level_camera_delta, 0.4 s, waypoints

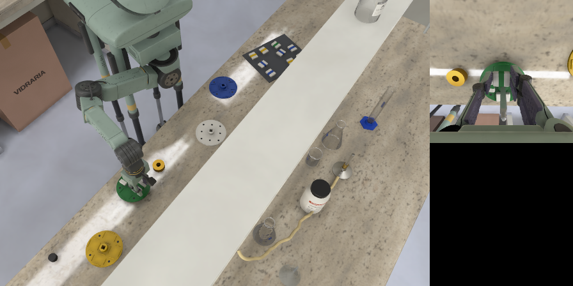R -247 1244 564, 0 100 1, -58 1 -81, 35. Base. Camera 2219, 2 86 52, 100 -2 0

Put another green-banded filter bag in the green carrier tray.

R499504495499500500498
